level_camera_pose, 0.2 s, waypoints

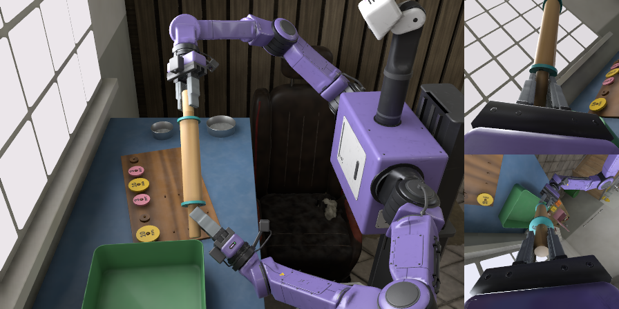R -106 548 1009, 7 62 -78, 77 -53 -35, 26. L -78 724 795, -75 -45 49, -4 77 64, 26. Base. Camera 1734, 0 57 82, 100 0 0
R473637502507562422577447465026 L481681449425455549496577564026 B500500500

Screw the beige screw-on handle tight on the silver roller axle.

R473637502507563423541428445000 L481681449426455549495577564000
